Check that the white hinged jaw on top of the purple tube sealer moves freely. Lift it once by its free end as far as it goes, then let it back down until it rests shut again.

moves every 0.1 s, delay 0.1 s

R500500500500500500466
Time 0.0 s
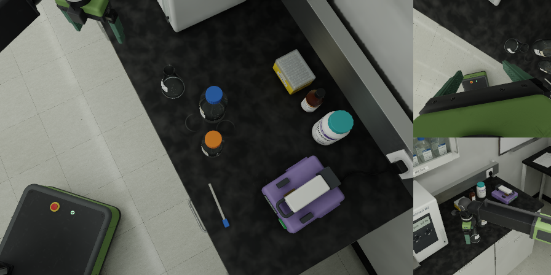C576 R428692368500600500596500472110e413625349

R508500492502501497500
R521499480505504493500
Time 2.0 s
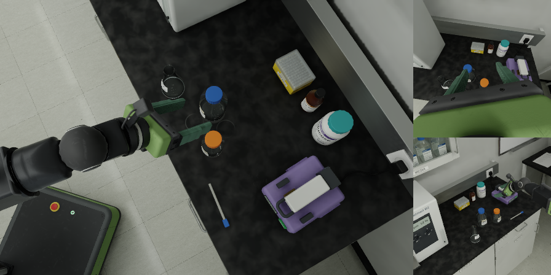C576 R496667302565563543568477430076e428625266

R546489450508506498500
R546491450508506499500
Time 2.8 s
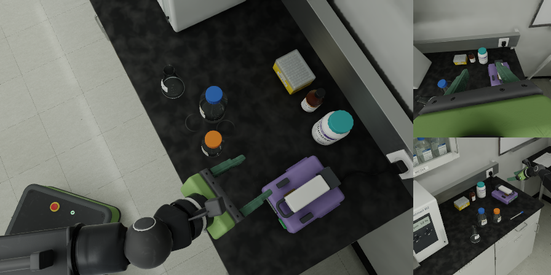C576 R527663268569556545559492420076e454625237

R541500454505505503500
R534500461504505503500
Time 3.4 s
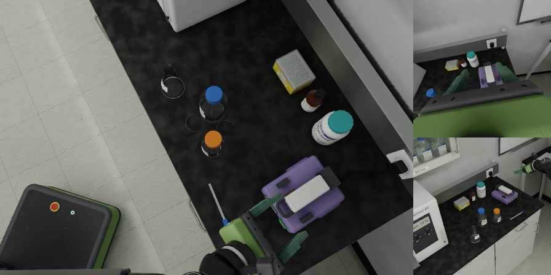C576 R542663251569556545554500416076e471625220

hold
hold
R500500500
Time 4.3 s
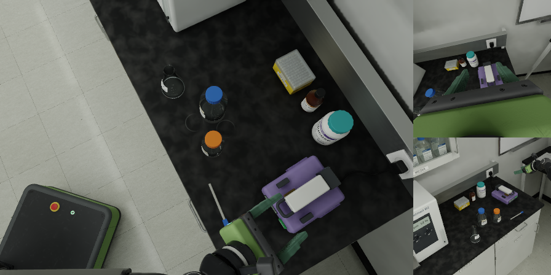C576 R542665251570556545554500416076e471628220

R500525500e500524501
R500530500e501527501
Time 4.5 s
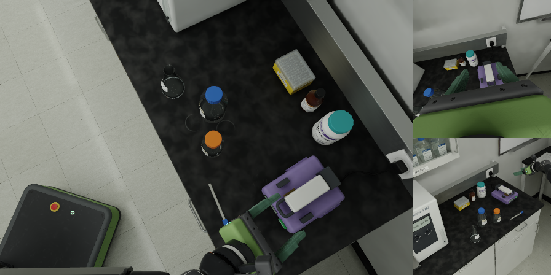C576 R542668251570556545554500416076e471629220

R500535500e502528502
R500535500e502529502
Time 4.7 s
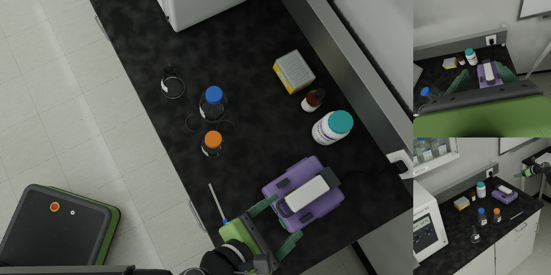C576 R542673251569557545554500416076e471634220

R500534500e501529502
R500531500e500529501
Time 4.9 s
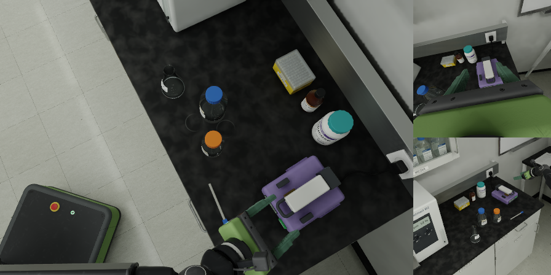C576 R542679251569558544554500416076e471639221

R500530500e500529501
R500532500e500529501
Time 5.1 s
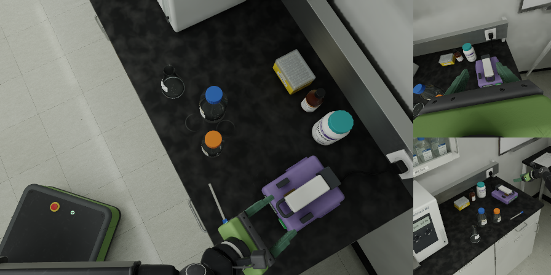C576 R542684251569558544554500416076e471644221

R500532500e500529501
R500532500e500529501
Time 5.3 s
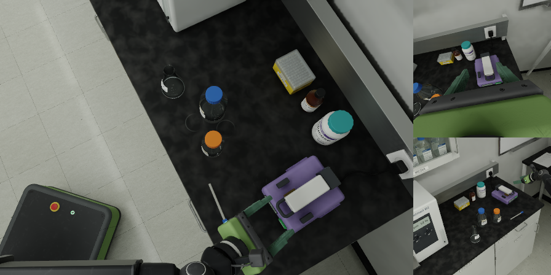C576 R542689251569558544554500416076e471649221

R500531500e500529501
R500531500e500529501
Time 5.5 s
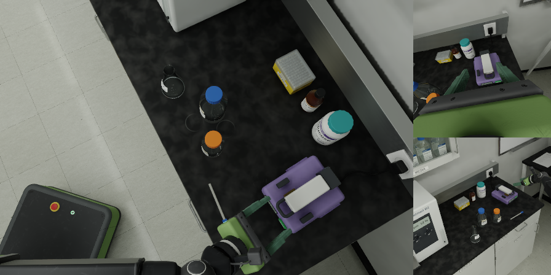C576 R542694251569558544554500416076e471654221

R500532500e500529501
R500532500e500529501
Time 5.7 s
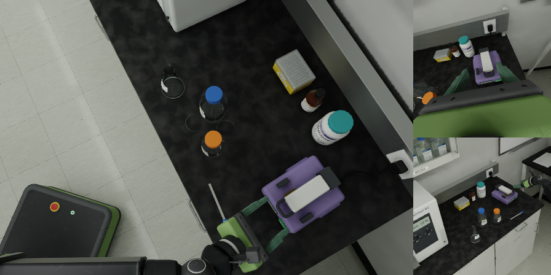C576 R542699251569558544554500416076e471659221

R500531500e500529501
R500530501e500529501
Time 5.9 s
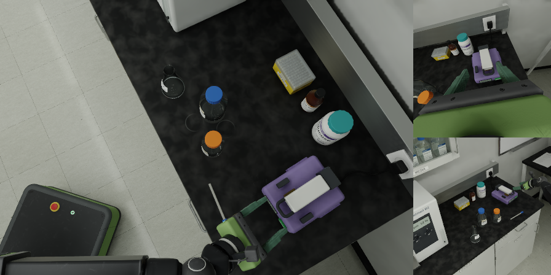C576 R542704251569558544554500416076e471664221

R500531500e500529501
R500531500e500529501
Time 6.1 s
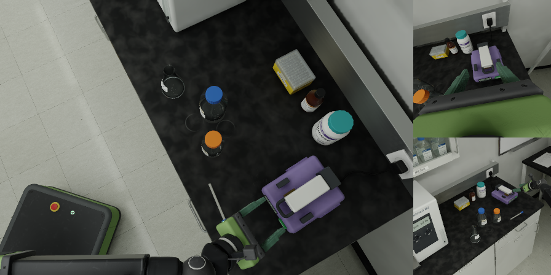C576 R542709251569557544554500416076e471669221

R500532500e500529501
R500531500e500529501
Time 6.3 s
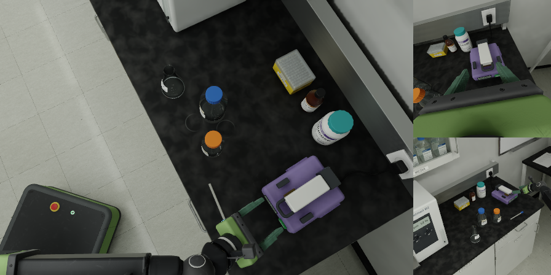C576 R542714251569557544554500416076e471674221

R500531500e500529501
R500531500e500529501
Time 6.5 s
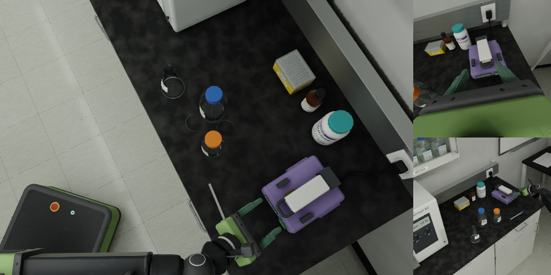C576 R542719251569557544554500416076e471679221

R500531500e500529501
R500529500e499529500
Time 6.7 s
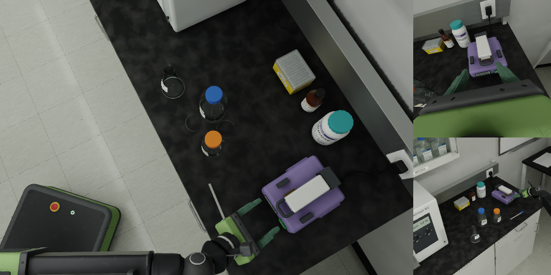C576 R542724251569557544554500416076e471684221

R500525500e498529500
R500520500e498523500
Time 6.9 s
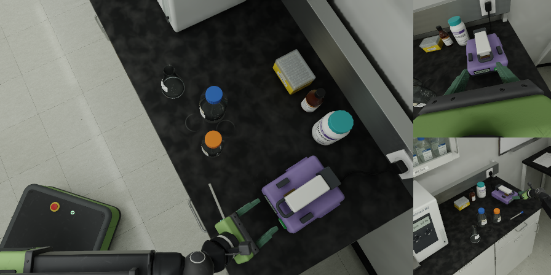C576 R542728251569557544554500416076e471689221

R500514500e498516500
Re499508501
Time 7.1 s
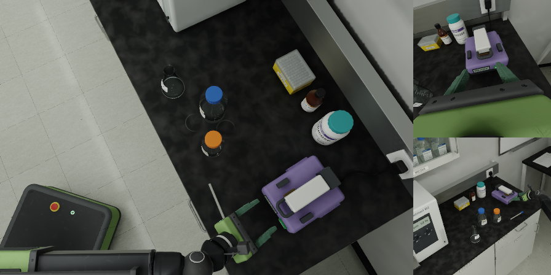C576 R542732251570556545554500416076e471693220

hold
hold
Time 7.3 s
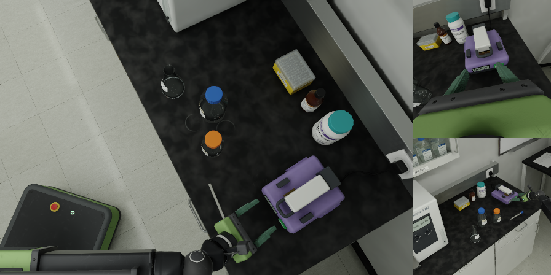C576 R542733251570556545554500416076e471695220

R517500504
R534500508500499500500
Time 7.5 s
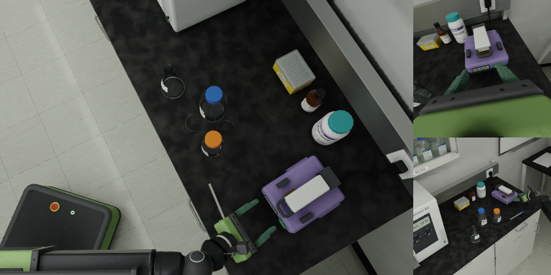C576 R542733251570556545554500416076e471695220

R545500514
R543500518
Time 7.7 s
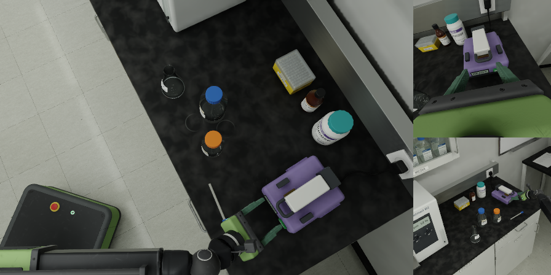C576 R549733252569556545555500416076e475695221

R533500517
R523500514
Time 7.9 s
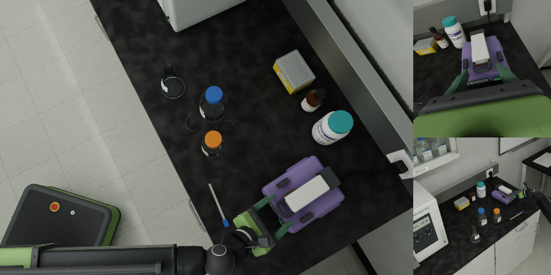C576 R556733256569556545555500416076e483695223

R515500509
R508499506
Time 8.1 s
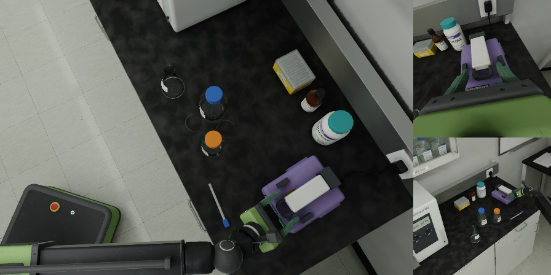C576 R560733258569556545555500416076e488695226

R504499503
hold
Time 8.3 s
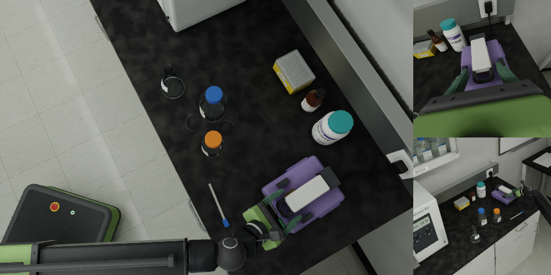C576 R561733259569556545555500416076e490695227

hold
hold
R500500500500500500460
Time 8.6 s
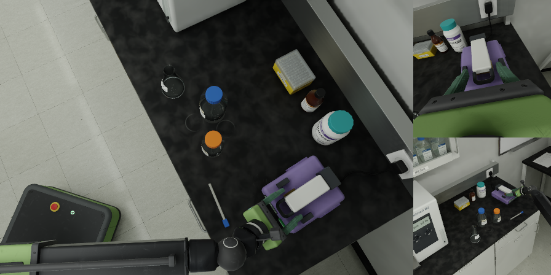C576 R561733259569556545555500416076e490695227

R500500500500500500460
R500500500500500500460
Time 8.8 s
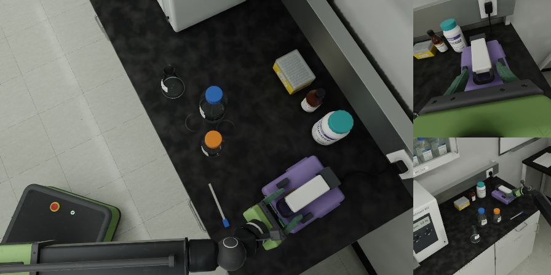C576 R561733259569556545555500416070e490695227

R500500501500500500460
R499500502500500500490
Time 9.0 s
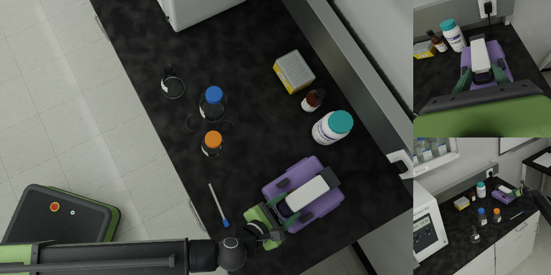C576 R562733259569556545555500416054e490695227

R499500502500500500490
R499499502501500499490
R500493502502500497500
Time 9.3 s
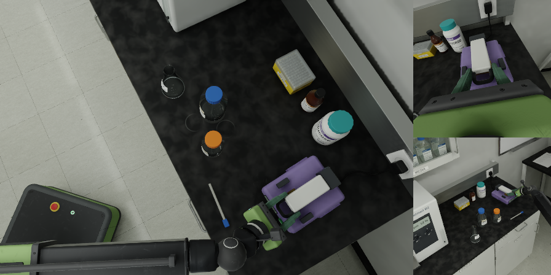C576 R562733259569556545555500416053e490695227

R501485502504500494500
R503474503507500490500
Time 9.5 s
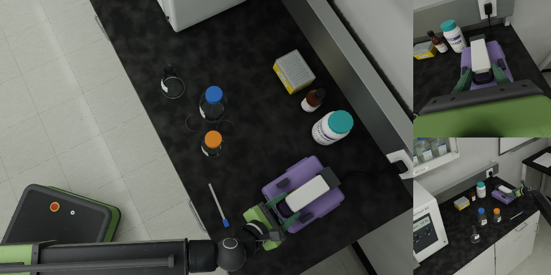C576 R562732259570554546555500416053e490696227

R505466505509500487500
R509462507510500485500
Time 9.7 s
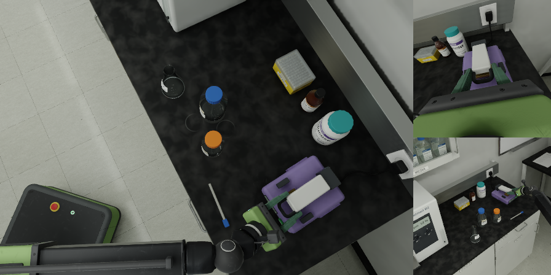C576 R562726259574547548555500416054e488695225

R513459509510500484500
R517459512510500484500
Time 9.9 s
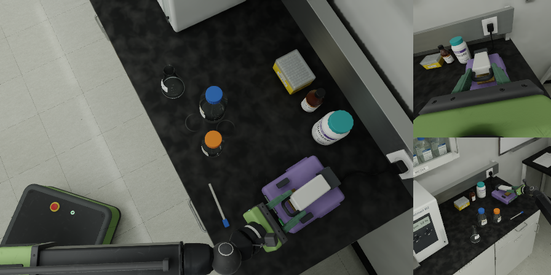C576 R563722260577540550555500416054e487695225

R520461514510500485500
R521466515509500487500
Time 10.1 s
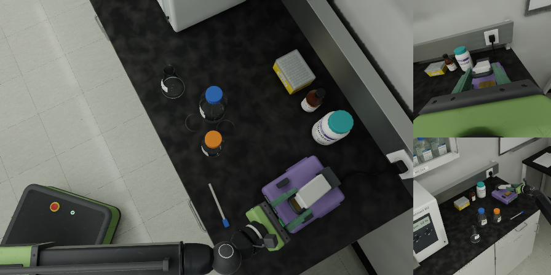C576 R566715261580530552555500416054e487695225

R522471515507500489500
R520477514506500491500
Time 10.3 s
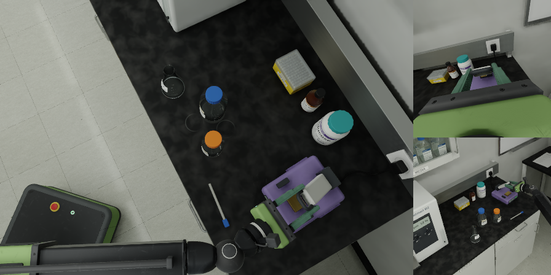C576 R569710264582522554555500416054e489695226

R517482513504500493500
R513488510503500495500
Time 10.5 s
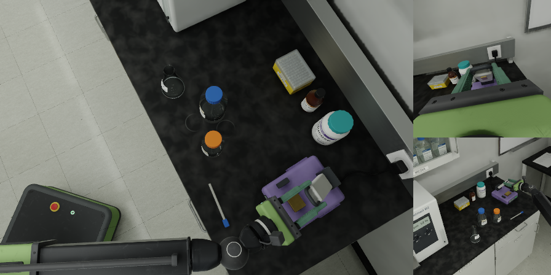C576 R572706266582516554555500416053e492695228

R510492508
R506495506502500498500
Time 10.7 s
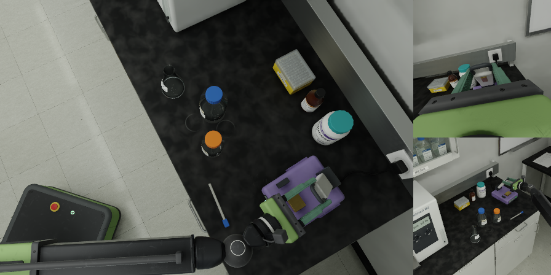C576 R574704267583514554555500416053e494695229

R504497504
R503498503
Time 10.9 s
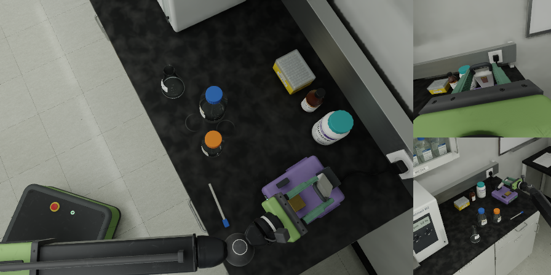C576 R575704268583513554555500416053e495695229

hold
R501499502
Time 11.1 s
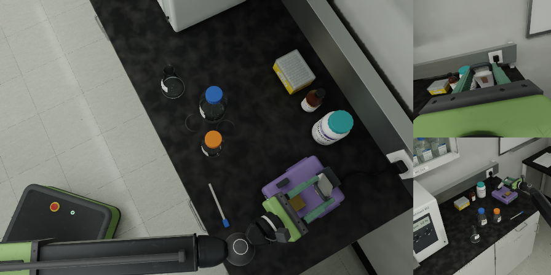C576 R576704268583512555555500416053e495695230

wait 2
R496503499500500501500
R490508495498500503500
R482516490496500506500
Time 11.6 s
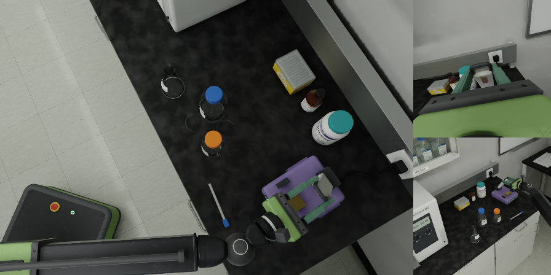C576 R575704268583513554555500416053e495695230

R477524487495500508500
R475530486493500511500
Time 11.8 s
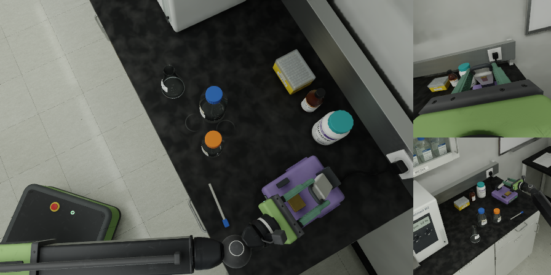C576 R572706266583517554555500416053e493695228

R476536486492500513500
R479539488490499515500
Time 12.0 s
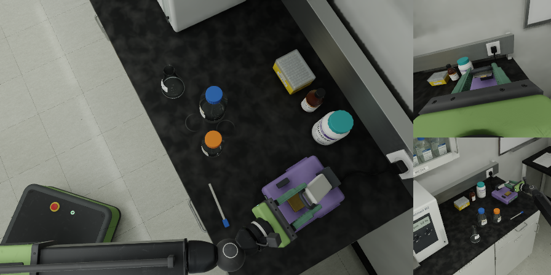C576 R568711263581523553555500416054e490696227

R482542490489499515500
R486542493489499516500
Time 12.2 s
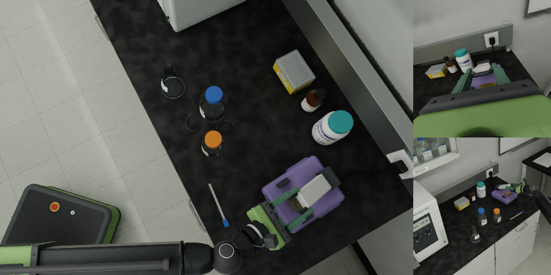C576 R565717261579533552555500416054e487695225

R490540495490499515500
R493535497491500514500
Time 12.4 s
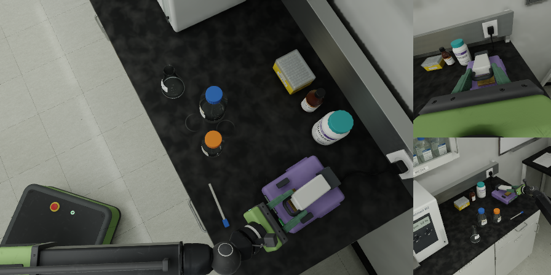C576 R563724259576542550555500416054e487695225

R496529499492500512500
R498521500494500509500
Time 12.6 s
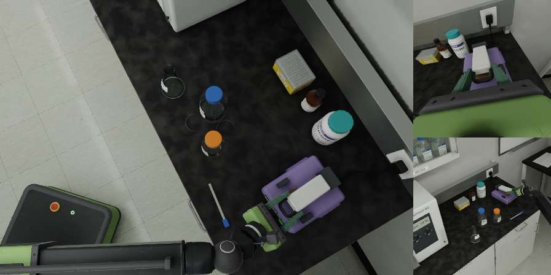C576 R562729259572550547555500416054e488695226

R499514501
R499508501498499503500
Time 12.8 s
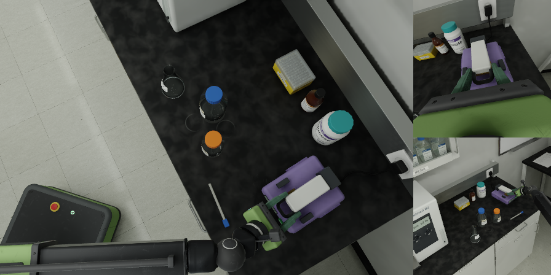C576 R562732259570555545554500416053e490695227

hold
hold
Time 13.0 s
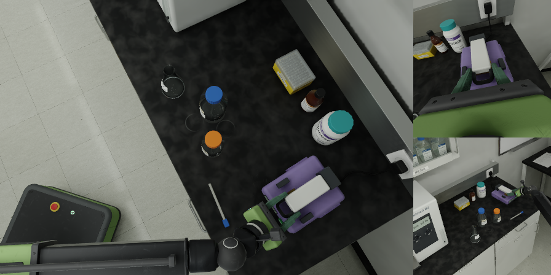C576 R562733259569556545555500416053e490696227

hold
R500503501499500502527
hold
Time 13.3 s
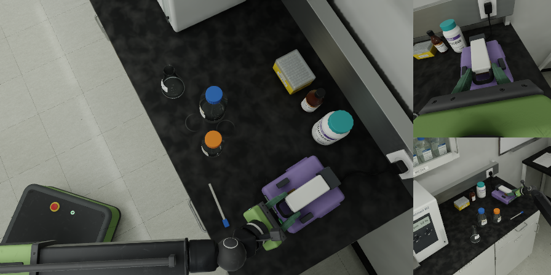C576 R562733259569556545555500416054e490696227

hold
hold
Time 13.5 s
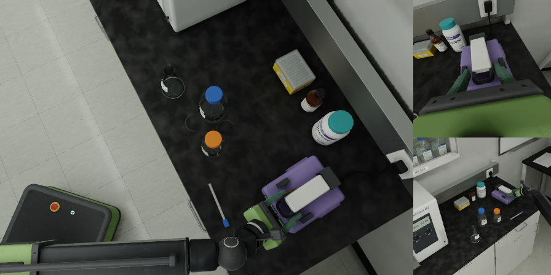C576 R562734259569557545554500416080e491695227

hold
R500501500
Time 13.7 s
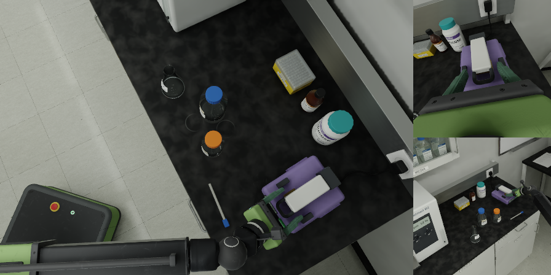C576 R561734259569557545555500416080e491695227

R495499497500499499500
R487497492501499498500
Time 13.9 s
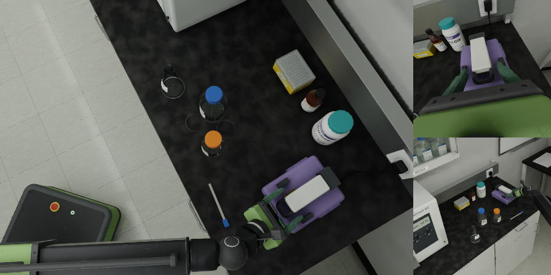C576 R562734259568558545555500416080e491695227

R478492485502500496500
R469487480504500494500
